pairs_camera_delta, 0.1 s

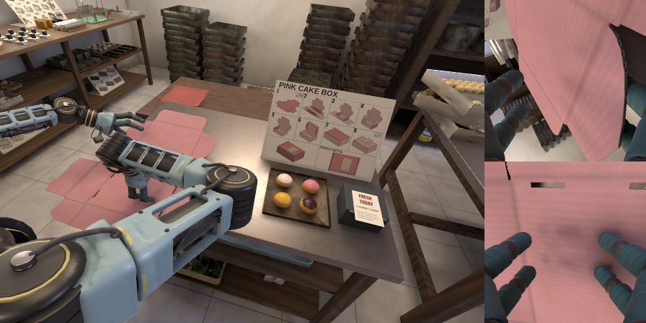R -285 78 737, 2 47 88, -26 85 -45, 59, tips 19 -38 131, 19 37 130, -19 37 130, -19 -38 131. L -393 -111 876, 81 24 53, -57 49 65, 75, tips 19 46 131, 19 -45 131, -19 -45 131, -19 46 131. Base. Camera 1447, 8 -75 -66

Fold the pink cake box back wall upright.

R: position x=+0 y=+6 z=+7 rotation rx=+0.4 ry=+0.2 rz=-0.1 grip=+1 thumb thumb_x=+0 thumb_y=+0 thumb_z=+0 index index_x=+0 index_y=+2 index_z=+1 middle middle_x=+0 middle_y=+1 middle_z=+0 ring ring_x=+0 ring_y=+0 ring_z=+0 | L: position x=+0 y=-5 z=-31 rotation rx=+10.8 ry=+3.5 rz=+7.3 grip=-1 thumb thumb_x=+0 thumb_y=+0 thumb_z=-1 index index_x=+0 index_y=+0 index_z=+0 middle middle_x=+0 middle_y=+0 middle_z=+0 ring ring_x=+0 ring_y=+0 ring_z=+1 | base forward=+0 left=+0 turn_left=+0.0
